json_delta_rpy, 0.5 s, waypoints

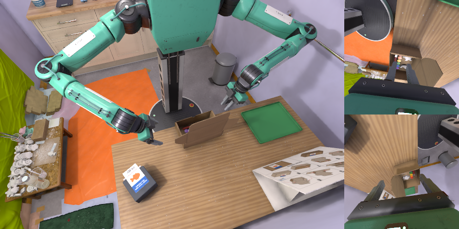R 508 -243 191, -1 53 -85, -99 8 6, 100. L 459 140 170, 1 -38 -93, 100 5 -1, 27. Base. Camera 874 -264 896, -52 14 -84, 30 95 -3

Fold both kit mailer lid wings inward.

{"right": {"position": {"x": 46.6, "y": 35.0, "z": 10.2}, "rotation": {"roll": 2.7, "pitch": -2.1, "yaw": 4.2}}, "left": {"position": {"x": 75.8, "y": 44.0, "z": 30.1}, "rotation": {"roll": -10.8, "pitch": 0.5, "yaw": -0.7}}, "base": {"forward": 0.0, "left": -0.1, "turn_left": 0.0}}
